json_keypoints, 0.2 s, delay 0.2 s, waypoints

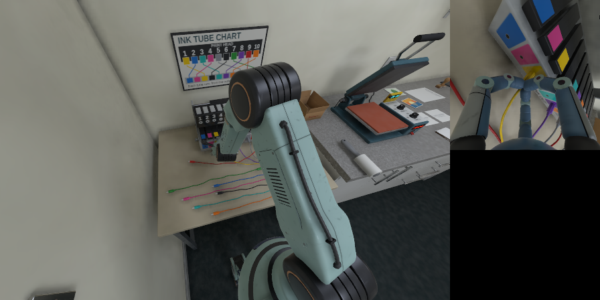R 582 89 894, 71 -2 -70, 32 -88 35, 0, tips 0 -9 134, 4 3 131, -8 6 134. Base. Head -14 52. Camera 43 191 1556, 60 -15 -78, -25 -97 0
{"arm": {"points": [496.7, 91.7, 978.3, 578.9, 97.8, 890.6, 585.3, 80.0, 897.7], "thumb": [0.0, -9.2, 133.8], "index": [4.1, 2.8, 131.4], "middle": [-8.4, 5.8, 134.1]}, "base": [0.0, 0.0, 0.000], "head": [-0.251, 0.899]}

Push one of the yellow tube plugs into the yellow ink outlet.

{"arm": {"points": [496.0, 90.5, 978.5, 575.7, 104.0, 888.2, 587.0, 73.9, 900.2], "thumb": [0.0, -15.0, 132.8], "index": [12.6, 7.4, 132.6], "middle": [-12.8, 7.4, 132.6]}, "base": [-0.1, 0.1, 0.000], "head": [-0.260, 0.895]}
